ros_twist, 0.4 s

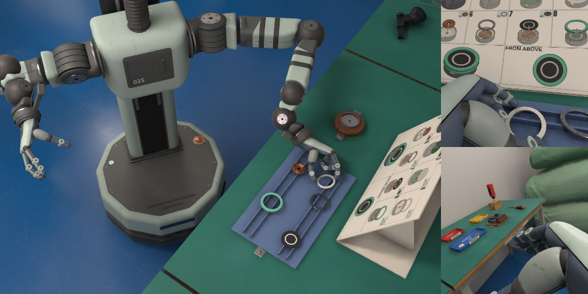R 436 -302 1000, 63 63 -45, 72 -69 5, 81, tips 13 -10 103, 18 89 104, 3 90 105, -11 90 102. L 578 384 805, 80 -15 -59, -32 -93 -19, 30, tips 13 -10 104, 13 -68 105, 5 -36 62, -9 -34 55. Base. Camera 1316 -151 2089, -58 18 -80, 31 95 -1

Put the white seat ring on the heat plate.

right_twist: {linear: {x: 0.000, y: 0.000, z: 0.000}, angular: {x: 0.00, y: 0.00, z: 0.00}}
right_gripper: {position: 0.081}
right_thumb: {thumb_x: 0.000, thumb_y: 0.000, thumb_z: 0.000}
right_index: {index_x: 0.000, index_y: 0.000, index_z: 0.000}
right_middle: {middle_x: 0.000, middle_y: 0.000, middle_z: 0.000}
right_ring: {ring_x: 0.000, ring_y: 0.000, ring_z: 0.000}
left_twist: {linear: {x: 0.004, y: 0.000, z: -0.005}, angular: {x: 0.00, y: 0.00, z: -0.01}}
left_gripper: {position: 0.030}
left_thumb: {thumb_x: 0.000, thumb_y: 0.000, thumb_z: 0.000}
left_index: {index_x: 0.000, index_y: 0.000, index_z: 0.000}
left_middle: {middle_x: 0.000, middle_y: 0.000, middle_z: 0.000}
left_ring: {ring_x: 0.000, ring_y: 0.000, ring_z: 0.000}
cmd_vel: {linear: {x: 0.000, y: 0.000}, angular: {z: 0.000}}
